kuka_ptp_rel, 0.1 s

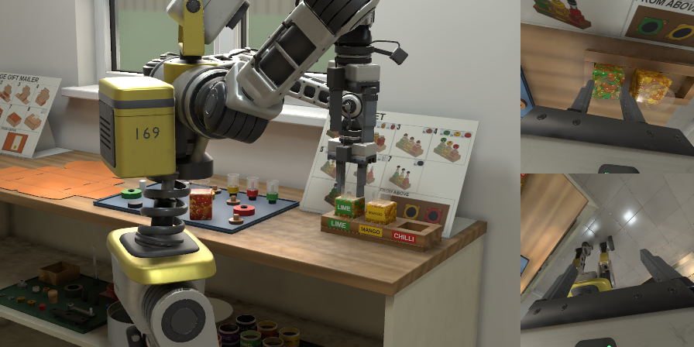R joints -18 130 48 131 -47 81 -119, 279 -197 1179, 0 0 -100, 0 -100 0, 110. L joints 93 38 -107 86 -86 75 -106, 501 203 953, 0 0 -100, 47 -88 0, 45. Torso joints 475. Base. Camera -405 -1454 1427, 37 90 -23, 93 -37 1

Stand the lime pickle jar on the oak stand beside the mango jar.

L: GRIP(64.9)
